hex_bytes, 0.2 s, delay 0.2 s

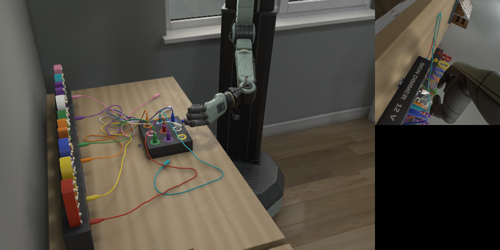R -15 736 1220, -96 22 19, -21 -7 -98, 10, tips 21 35 129, 24 77 130, 8 52 89, -14 48 79. Base. Camera 840, 0 53 85, 100 1 0

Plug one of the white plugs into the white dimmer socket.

7B38067EE800800800E9B800800800800800800800800800800800800800800800
